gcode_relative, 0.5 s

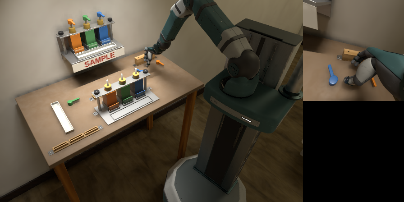R -69 -632 895, 25 -18 -95, -59 -81 0, 50, tips 15 14 124, 21 78 125, 4 79 125. Base. Camera 841 250 1720, -54 -50 -67, -69 73 2

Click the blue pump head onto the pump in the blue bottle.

G91 G1 X-5.3 Y0.2 Z-0.4 A0.0 B-0.2 C-0.1 S49.9
M100 (base) 47.3 0.7 0.0
